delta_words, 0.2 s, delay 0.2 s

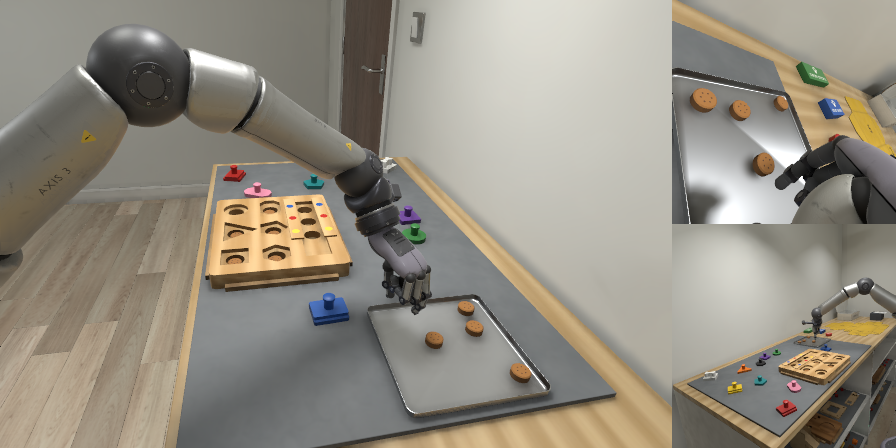R 113 385 470, -1 100 0, 68 1 -73, 21, tips 13 16 104, 13 63 105, 5 37 62, -8 34 55. Base. Camera 1250, 2 48 88, 100 -3 0

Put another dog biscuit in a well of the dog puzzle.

R right 46 down 25 near 36 cw 5 open 1t500500500i500500500m500500500r500500499 B500500500
